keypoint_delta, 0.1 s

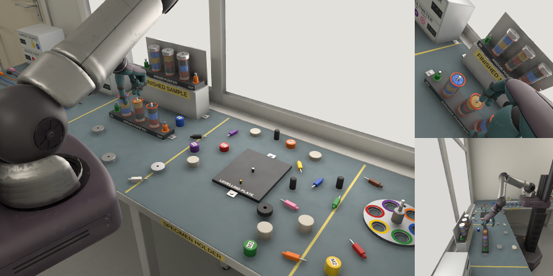R -268 531 1074, 0 100 0, 35 0 94, 51, tips 15 14 124, 24 80 125, 6 80 125, -10 40 66, -22 39 59. Base. Camera 665, -2 55 84, 100 4 0

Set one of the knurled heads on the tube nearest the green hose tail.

R430513502511500497488500503t500499500i500500500m500500500r500500500l500500500 B500500500
